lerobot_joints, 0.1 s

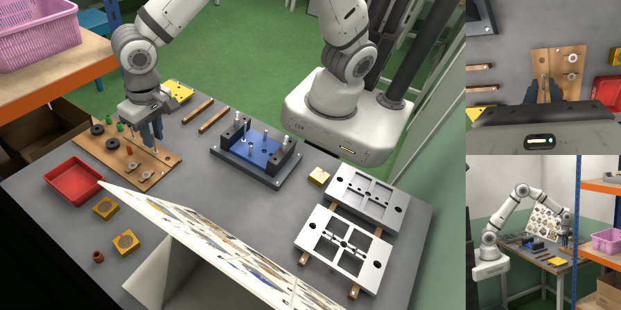R joints 28 32 97 0 51 61, 548 -263 58, 0 0 -100, 100 1 0, 22. Torso joints 393. Camera 850 153 545, -57 -36 -74, -58 81 6
{"j1.pos": 28.3, "j2.pos": 31.8, "j3.pos": 97.0, "j4.pos": -0.2, "j5.pos": 51.4, "j6.pos": 61.3, "grip.pos": 20, "t1.pos": 393.0}

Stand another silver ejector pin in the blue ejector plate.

{"j1.pos": 28.3, "j2.pos": 31.8, "j3.pos": 96.9, "j4.pos": -0.2, "j5.pos": 51.4, "j6.pos": 61.3, "grip.pos": 0, "t1.pos": 393.0}
